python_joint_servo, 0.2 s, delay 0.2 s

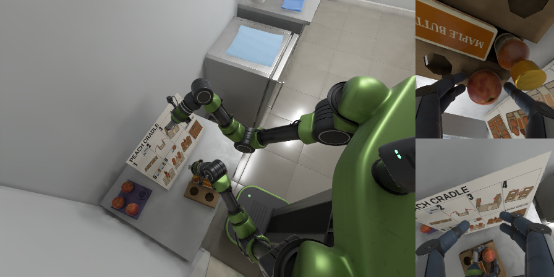R joints -8 34 116 36 -105 127, 633 -83 298, 43 2 -90, -21 -97 -12, 51, tips 0 -35 145, 12 34 146, -12 33 146. L joints -33 1 121 -23 -83 -124, 473 -10 60, 12 -29 -95, 93 36 0, 66, tips 0 42 145, 12 -41 147, -12 -41 147. Torso joints 621. Base. Camera 275 226 1036, 23 -37 -90, -89 -46 -4
right.servo_j([-0.147, 0.593, 2.031, 0.621, -1.829, 2.216])
right.gripper.move(0.051)
right.move_thumb(0.000, -0.035, 0.145)
right.move_index(0.012, 0.034, 0.146)
right.move_middle(-0.012, 0.033, 0.146)
left.servo_j([-0.571, 0.009, 2.103, -0.396, -1.451, -2.171])
left.gripper.move(0.066)
left.move_thumb(0.000, 0.042, 0.145)
left.move_index(0.012, -0.041, 0.147)
left.move_middle(-0.012, -0.041, 0.147)
torso.move(0.621)
base.move(0.000, 0.000, 0.000)

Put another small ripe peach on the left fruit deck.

right.gripper.move(0.052)
left.servo_j([-0.547, 0.053, 2.182, -0.382, -1.564, -2.236])
left.gripper.move(0.067)
left.move_thumb(0.000, 0.043, 0.145)
left.move_index(0.012, -0.042, 0.147)
left.move_middle(-0.012, -0.042, 0.147)
